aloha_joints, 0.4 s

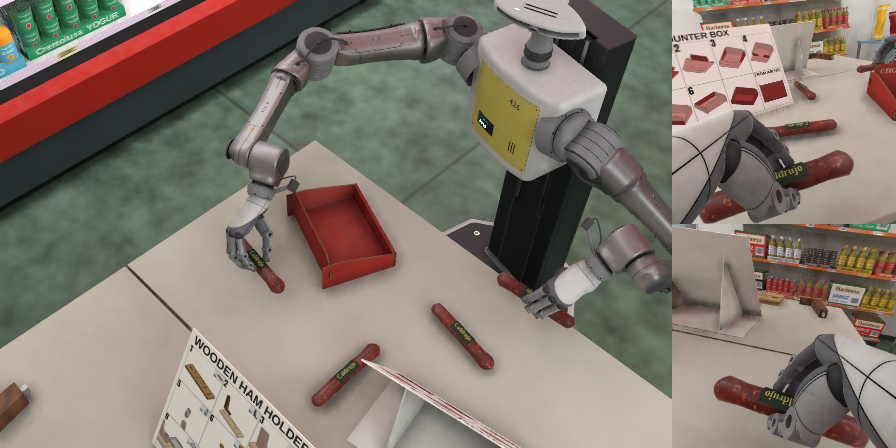R joints 90 38 -92 58 -73 28 -144, 820 7 74, 3 47 -88, 99 12 11, 26, tips 15 28 134, 25 69 136, 6 70 135, -12 69 131. L joints -29 49 54 134 -96 77 -150, 338 411 74, 20 -43 -88, -96 -27 -9, 26, tips 15 -29 134, 25 -70 135, 7 -72 135, -11 -70 132. Torso joints 604. Base. Camera 1235 1050 1512, -33 -55 -76, -86 51 0
[-0.515, 0.859, 0.939, 2.344, -1.677, 1.336, -2.626, 0.25, 0.015, -0.029, 0.134, 0.025, -0.070, 0.135, 0.007, -0.072, 0.135, -0.011, -0.070, 0.132, 1.576, 0.667, -1.612, 1.015, -1.282, 0.481, -2.522, 0.25, 0.015, 0.028, 0.134, 0.025, 0.069, 0.136, 0.006, 0.070, 0.135, -0.012, 0.069, 0.131, 0.604, 0.000, 0.000, 0.000]

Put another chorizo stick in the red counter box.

[-0.395, 0.983, 0.825, 2.402, -1.719, 1.342, -2.444, 0.11, 0.017, -0.057, 0.124, 0.023, -0.055, 0.130, 0.007, -0.065, 0.132, -0.012, -0.064, 0.130, 1.575, 0.667, -1.611, 1.013, -1.281, 0.481, -2.525, 0.11, 0.018, 0.056, 0.124, 0.023, 0.054, 0.130, 0.007, 0.063, 0.132, -0.011, 0.065, 0.130, 0.604, 0.000, 0.000, 0.000]
